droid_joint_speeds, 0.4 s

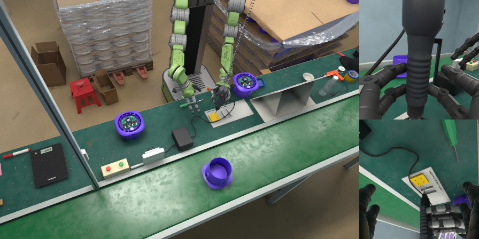R joints 25 32 23 54 164 132 -37, 638 -316 167, 24 46 -86, -89 46 -1, 126, tips 18 -74 147, 18 74 147, -18 74 147, -18 -74 147. L joints -29 28 -11 64 146 -16 -46, 681 -183 158, 79 -62 4, -62 -79 4, 48, tips 18 40 146, 18 -24 148, -18 -25 146, -18 19 146. Torso joints 682. Base. Camera 1423 -847 1400, -47 27 -84, 38 92 8

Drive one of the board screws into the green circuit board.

[0.00, 0.00, 0.00, 0.00, 0.00, 0.00, 0.00, 0.00, 0.000, 0.000, 0.000, 0.000, 0.000, 0.000, 0.000, 0.000, 0.000, 0.000, 0.000, 0.000, 0.00, 0.02, -0.03, -0.07, 0.19, -0.07, -0.16, 0.74, 0.000, 0.000, 0.000, 0.000, 0.000, 0.000, 0.000, 0.000, 0.000, 0.000, 0.000, 0.000, 0.000, 0.000, 0.000, 0.000]
